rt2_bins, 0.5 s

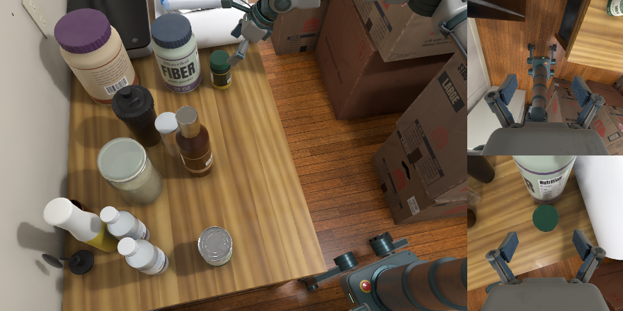R 379 -785 1082, 49 -24 -84, -45 -89 -1, 96. L 451 -39 1223, 0 0 -100, 0 -100 0, 96. Base. Camera 604 -164 1750, -15 -41 -90, -93 36 -1

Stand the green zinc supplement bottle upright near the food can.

0 129 127 123 128 128 128 0 128 128 128 128 128 128 0 128 128 128
